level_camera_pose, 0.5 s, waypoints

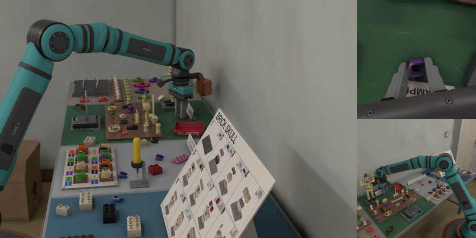R 11 622 1906, 0 100 0, -52 0 85, 28. Base. Camera 641, 0 32 95, 100 0 0
R503656726500600500448500585028 B500500500

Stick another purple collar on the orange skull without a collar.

R500657715500600500448500585025
